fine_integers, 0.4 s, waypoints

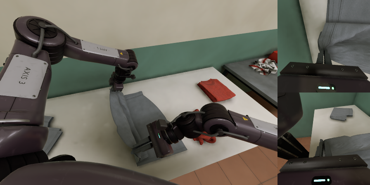R 231 49 206, -42 74 -53, 87 49 -1, 6. L 550 299 136, 7 47 -88, -83 -46 -31, 3. Base. Head 14 49. Camera 134 16 645, 64 17 -75, 25 -97 0
23057,4891,20587,-11154,-18872,-6098,601,55026,29895,13603,-23340,12875,2399,301,0,0,0,2501,8493

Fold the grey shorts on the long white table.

22913,5113,20629,-11161,-18881,-6092,653,54901,30126,13634,-23340,12870,2368,111,-46,85,6,2499,8494
